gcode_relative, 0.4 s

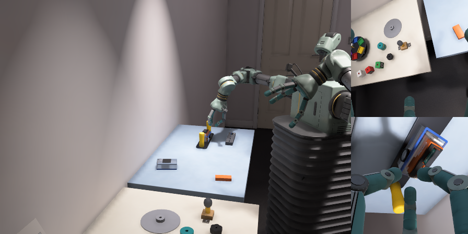R 402 -426 907, 26 -16 -95, 83 -47 31, 24, tips 0 -20 146, 17 10 147, -17 11 147. L 411 246 1177, 74 -23 -63, -31 -95 -2, 142, tips 0 82 147, 71 -41 147, -71 -41 147. Base. Camera 1034 1255 1483, -23 -93 -29, -97 24 -1

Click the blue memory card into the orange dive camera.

T1 G91 G1 X-58.0 Y3.3 Z-2.8 A5.2 B10.4 C0.5 S22.4
T1 M100 (thumb) 0.0 1.2 0.0
T1 M100 (index) -1.4 -1.4 -0.1
T2 G91 G1 X-0.1 Y-0.1 Z0.0
